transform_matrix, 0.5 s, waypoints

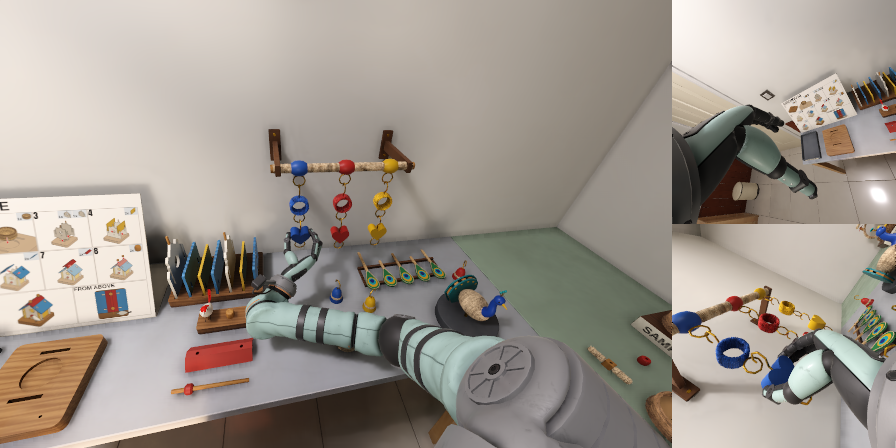R 544 -353 192, 80 -42 43, -48 -87 6, 40, tips 12 13 104, 18 65 105, 3 66 105. L 391 201 634, 0 0 -100, -100 0 0, 81, tips 13 10 103, 18 -89 104, 3 -89 105. Base. Head -41 31. Camera 119 -59 600, 58 -57 -58, -66 -75 7
right matrix: -0.350 -0.483 0.803 0.544 0.252 -0.874 -0.416 -0.353 0.903 0.057 0.427 0.192; gripper: 0.040; thumb: 0.012 0.013 0.104; index: 0.018 0.065 0.105; middle: 0.003 0.066 0.105
left matrix: 0.001 -1.000 -0.001 0.391 -1.000 -0.001 -0.001 0.201 0.001 0.001 -1.000 0.634; gripper: 0.081; thumb: 0.013 0.010 0.103; index: 0.018 -0.089 0.104; middle: 0.003 -0.089 0.105
base: 0.000 0.000 0.000
head: -0.721 0.540

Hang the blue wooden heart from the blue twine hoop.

right matrix: -0.227 -0.480 0.847 0.557 0.190 -0.875 -0.445 -0.359 0.955 0.060 0.290 0.180; gripper: 0.025; thumb: 0.013 0.025 0.103; index: 0.017 0.058 0.104; middle: 0.003 0.063 0.104
left matrix: 0.001 -1.000 0.000 0.392 -1.000 -0.001 -0.001 0.201 0.001 0.000 -1.000 0.634
base: 0.000 0.000 0.001
head: -0.719 0.540
